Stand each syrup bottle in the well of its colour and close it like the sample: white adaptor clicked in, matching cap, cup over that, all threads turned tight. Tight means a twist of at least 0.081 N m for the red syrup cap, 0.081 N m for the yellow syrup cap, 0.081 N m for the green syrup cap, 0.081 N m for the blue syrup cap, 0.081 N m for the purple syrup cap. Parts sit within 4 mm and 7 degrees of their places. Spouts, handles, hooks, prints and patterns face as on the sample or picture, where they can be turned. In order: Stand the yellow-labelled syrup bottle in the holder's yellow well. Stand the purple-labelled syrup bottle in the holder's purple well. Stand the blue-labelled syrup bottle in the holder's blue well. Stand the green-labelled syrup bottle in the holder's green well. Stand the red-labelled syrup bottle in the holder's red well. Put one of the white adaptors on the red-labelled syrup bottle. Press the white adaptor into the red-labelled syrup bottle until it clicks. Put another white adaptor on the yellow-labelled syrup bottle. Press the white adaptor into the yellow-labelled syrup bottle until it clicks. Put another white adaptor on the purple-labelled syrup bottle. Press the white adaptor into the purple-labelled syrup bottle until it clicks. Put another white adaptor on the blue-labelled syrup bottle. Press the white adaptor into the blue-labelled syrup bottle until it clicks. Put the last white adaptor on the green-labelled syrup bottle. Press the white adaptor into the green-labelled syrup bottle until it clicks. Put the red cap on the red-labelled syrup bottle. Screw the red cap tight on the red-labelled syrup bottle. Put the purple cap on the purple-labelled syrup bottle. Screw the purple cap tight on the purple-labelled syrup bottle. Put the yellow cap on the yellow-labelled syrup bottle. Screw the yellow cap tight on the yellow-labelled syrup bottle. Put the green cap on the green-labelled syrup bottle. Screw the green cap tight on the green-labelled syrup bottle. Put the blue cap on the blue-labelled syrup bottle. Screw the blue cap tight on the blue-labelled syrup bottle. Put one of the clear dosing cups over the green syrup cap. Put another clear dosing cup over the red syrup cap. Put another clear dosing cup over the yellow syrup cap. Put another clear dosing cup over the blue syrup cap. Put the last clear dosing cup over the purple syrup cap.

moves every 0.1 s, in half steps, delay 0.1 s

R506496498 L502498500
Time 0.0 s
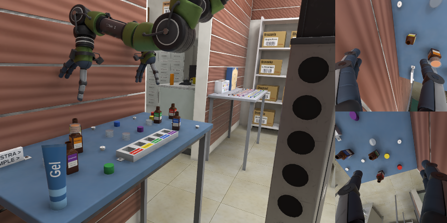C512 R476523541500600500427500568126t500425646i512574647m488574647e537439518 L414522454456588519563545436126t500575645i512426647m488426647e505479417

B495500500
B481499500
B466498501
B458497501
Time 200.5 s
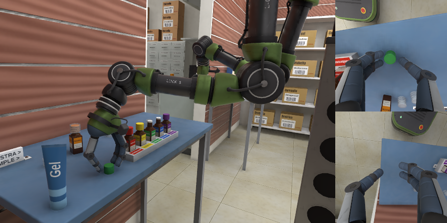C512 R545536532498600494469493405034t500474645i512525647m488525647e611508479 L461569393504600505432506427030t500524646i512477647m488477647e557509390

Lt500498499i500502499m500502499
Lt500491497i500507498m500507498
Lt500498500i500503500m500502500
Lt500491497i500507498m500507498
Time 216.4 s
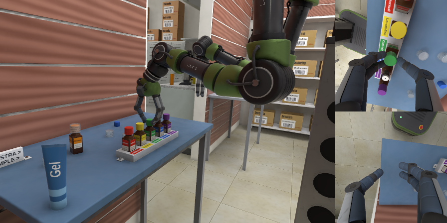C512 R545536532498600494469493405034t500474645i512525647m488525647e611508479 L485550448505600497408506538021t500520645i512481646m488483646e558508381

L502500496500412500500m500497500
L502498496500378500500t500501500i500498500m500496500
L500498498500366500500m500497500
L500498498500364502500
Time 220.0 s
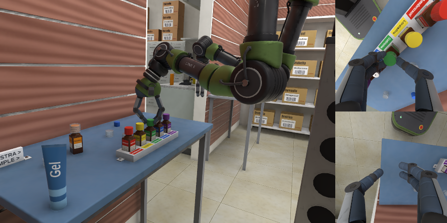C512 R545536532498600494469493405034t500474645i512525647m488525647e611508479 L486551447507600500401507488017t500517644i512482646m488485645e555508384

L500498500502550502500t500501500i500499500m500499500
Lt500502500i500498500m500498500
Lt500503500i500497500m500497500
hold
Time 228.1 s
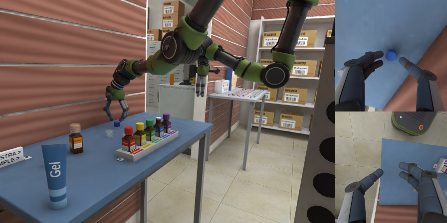C512 R545536533498600494469493405034t500474645i512525647m488525647e611508479 L443566506505600499403505522034t500526646i512475646m488475646e511487437

L500522498i500504500m500505500
L500514498t500494499
Lt500495500i500504500m500505500
Li500504500m500504500
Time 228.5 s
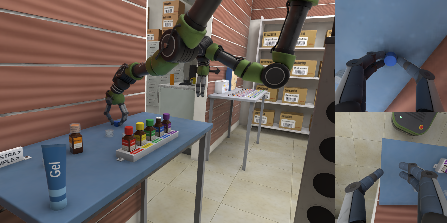C512 R545536533498600494469493405034t500474645i512525647m488525647e611508479 L442570506505600499403505522025t500521645i512479646m488479646e509486439

Li500504500
Lt500489496i500507498m500508497
Lt500479490i500515495m500516494
L502496498
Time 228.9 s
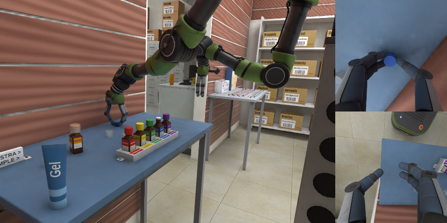C512 R545536532498600494469493405034t500474645i512525647m488525647e611508479 L442570506505600499403505522019t500518645i512481646m488482646e509486439

L506484494500496500500t500484493i500513495m500514495
L515470487500492500500t500486495i500512496
L532458470500482500500t500487495m500514495
L552450452500470500500
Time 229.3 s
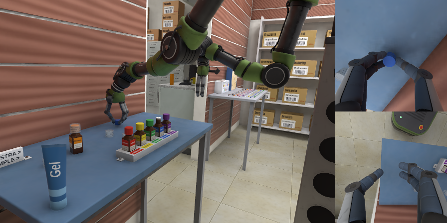C512 R545536533498600493469493405034t500474645i512525647m488525647e611508479 L444567505505600499402505520017t500516644i512482646m488482646e511487438

L571448435500462500500i500511496m500513496
L584446424500460500500t500487495
L590448419500460498500m500512496
L593448417498460498500t500488496
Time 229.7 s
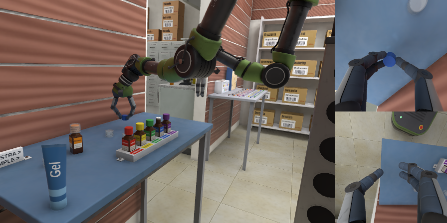C512 R545536532498600493469493405034t500474645i512525647m488525647e611508479 L455558494505600501400505498017t500516644i512482646m488482646e521498427

L593450417498460498500i500510497
L593450417498458498500
L593450415498458498500t500489496i500509497m500511496
L593450415498458498500
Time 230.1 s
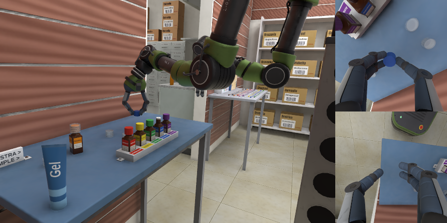C512 R545536533498600493469493405034t500474645i512525647m488525647e611508479 L471550480505600502404505474018t500517645i512482646m488482646e533505414

L590454419498460498500t500490496i500508497m500510496
L586462422498460498500m500510497
L575478432498460498500
L562494445498460498500
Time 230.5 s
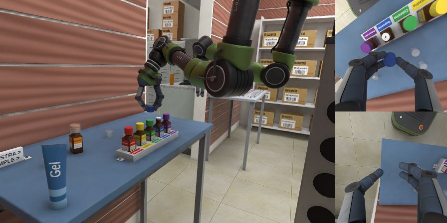C512 R545536532498600494469493405034t500474645i512525647m488525647e611508479 L486542466505600504413506452018t500517645i512482646m488482646e542508403

L541510463498470500500
L524518478498480500500
L511516489500490500500
L504510496500496498500
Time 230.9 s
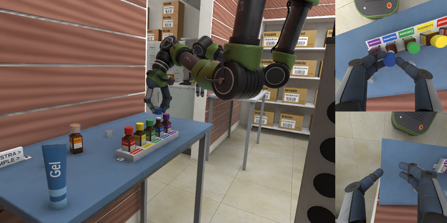C512 R545536532498600494469493405034t500474645i512525647m488525647e611508479 L493544460504600504422505438018t500517645i512482646m488482646e546509396

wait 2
L502498498
hold
L502504500
L500512500
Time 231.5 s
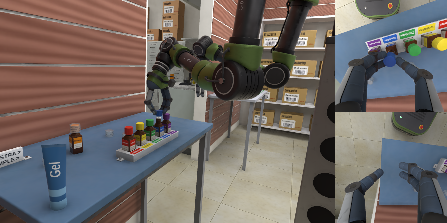C512 R545536533498600494469493405034t500474645i512525647m488525647e611508479 L493544460505600504423506437018t500517645i512482646m488482646e546509396

L500518500
L500520500
L500520500
L500520498500508502500t500492497i500507498m500508497
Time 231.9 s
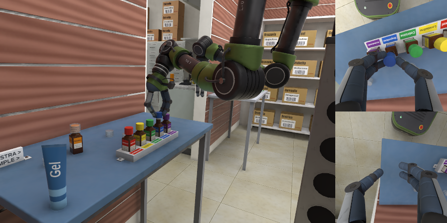C512 R545536532498600494469493405034t500474645i512525647m488525647e611508479 L493547460505600504423506437018t500517645i512482646m488482646e546509396

L500514500500546502500t500497499i500502499m500503499
L502512500500590500500t500500501i500501500m500501500
L502504500500622500500t500499500
L502500500502634500500
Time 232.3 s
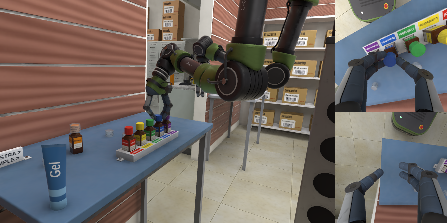C512 R545536533498600494469493405034t500474645i512525647m488525647e611508479 L493550460506600502410506456019t500518645i512481646m488482647e548509393

L502500500502636502500
L502500502502630502500
L500500502502592502500
L500500500502548502500t500497499
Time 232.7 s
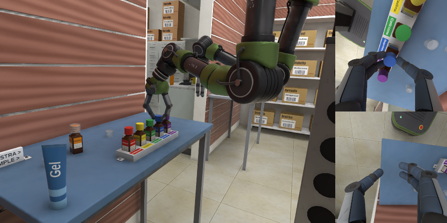C512 R545536532498600494469493405034t500474645i512525647m488525647e611508479 L493550460506600497406507533020t500518645i512481646m488481647e553509385

Li500503499m500502499
hold
Lt500496499m500503499
Lt500501499i500498500m500498500
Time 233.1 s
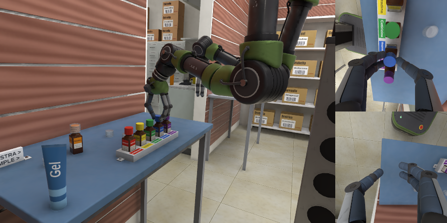C512 R545536533498600494469493405034t500474645i512525647m488525647e611508479 L493550460505600497415506552020t500518645i512481646m488482646e554508383

Lt500503499i500496500m500496500
L502498498500492500500m500495500
L502498498500458498500t500503500i500497500
L500498498500418498500i500499500m500498500
L500498498500388500500
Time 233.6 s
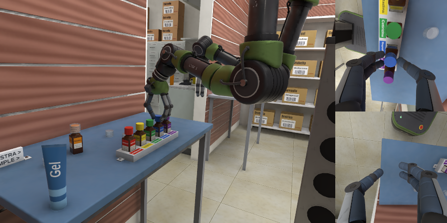C512 R545536532498600494469493405034t500474645i512525647m488525647e611508479 L493550460505600497411506546026t500521644i512478646m488477646e554508384

L500498496500376502500t500501501
L500496498500372502500t500502501
L500496498500378500500t500498501i500503500m500504500
L500496498500412500500t500496500i500504500m500505500
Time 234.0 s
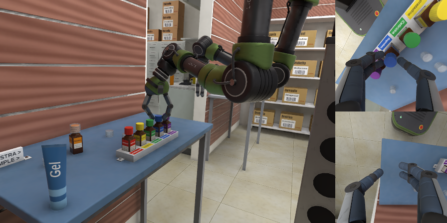C512 R545536532498600494469493405034t500474645i512525647m488525647e611508479 L493550460506600501401506488028t500522645i512477646m488477647e550509389

L500498498498454500500t500496500
L502498498498484500500t500497499i500501500
L502498498498504500500t500489496i500508498m500508497
L502498500500542500500t500485494i500511497m500511496
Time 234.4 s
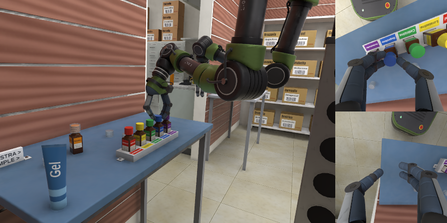C512 R545536533498600494469493405034t500474645i512525647m488525647e611508479 L493550460505600503418506443022t500520645i512480646m488481647e547509394

L500500502500584500500t500490496i500508497m500509497
L502500502500614500500t500490496i500508497m500509497
L500498500502624500500t500492497
L502498500502626502500t500490496i500509497
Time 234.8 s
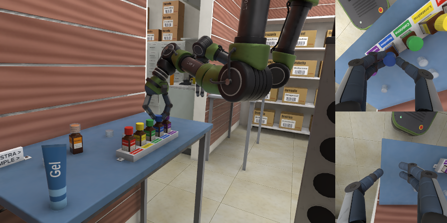C512 R545536533498600494469493405034t500474645i512525647m488525647e611508479 L493550460506600501405506470018t500517644i512482646m488482646e549509390

L500498500502620502500t500492497i500507498m500507498
L500498502502586502500t500497499i500502499m500502499
L500498500502548502500t500501500i500499500m500499500
Lt500502500i500498500m500498500
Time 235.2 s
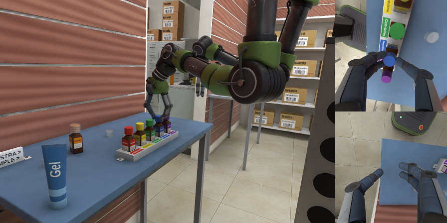C512 R545536532498600494469493405034t500474645i512525647m488525647e611508479 L493550460505600497411506546018t500517644i512482646m488482646e554509384

L502498498502498500500t500503500i500497500m500497500
L502498498500456500500
L502498496500410498500
L500498496500378500500
